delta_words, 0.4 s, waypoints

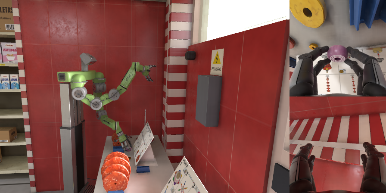R 73 92 1833, 60 26 76, 16 -97 20, 126, tips 18 -74 147, 18 74 147, -18 74 147, -18 -74 147. L -143 802 1676, 49 87 -6, 14 -1 99, 43, tips 18 29 147, 18 -30 147, -18 -27 146, -18 27 146. Base. Camera 864, 0 17 98, 100 -1 0

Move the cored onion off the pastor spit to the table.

R right 0t500500500i500500500m500500500r500500500 L left 3 down 5 near 1 cw 1 close 15t500490498i502515496m502512497r502488497 B500500500
